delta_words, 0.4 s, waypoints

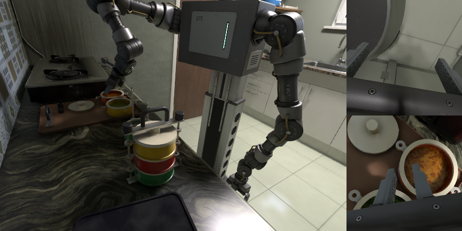R -316 338 886, -55 78 30, 15 -26 95, 27. L 396 864 694, -7 100 -6, 55 -2 -84, 110. Base. Camera 1287, 3 47 88, 100 -6 0

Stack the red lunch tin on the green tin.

R left 9 down 45 away 5 tipaway 0 L right 0
